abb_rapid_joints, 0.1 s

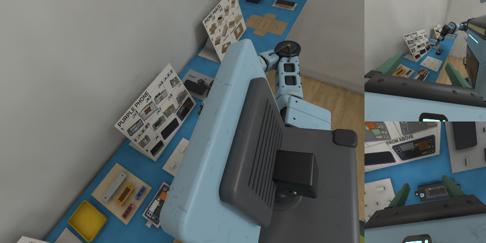R joints 125 88 -109 139 -112 76 64, 382 -377 966, 35 -6 -94, -18 -98 0, 83. L joints 27 48 40 123 -50 86 -41, 340 329 1188, 29 -94 -16, -95 -26 -16, 110. Torso joints 448. Base. Camera 218 132 1760, 26 -43 -87, -92 -37 -10
T_ROB_R: MoveAbsJ [125.3,87.6,-109.0,138.6,-112.3,76.3,64.5], vmax, fine, tool0;
T_ROB_R: g_MoveTo 83.3;
T_ROB_L: MoveAbsJ [26.9,47.7,40.2,122.9,-50.1,86.1,-41.4], vmax, fine, tool0;
T_ROB_L: g_MoveTo 110.0;
Set_torso [447.7];
Set_base [0.0,0.0,0.0];

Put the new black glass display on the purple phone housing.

T_ROB_R: MoveAbsJ [123.9,93.1,-107.5,132.3,-110.8,73.4,53.1], vmax, fine, tool0;
T_ROB_L: MoveAbsJ [26.9,47.7,40.1,122.8,-50.2,86.1,-41.5], vmax, fine, tool0;
Set_base [0.0,-0.1,0.0];
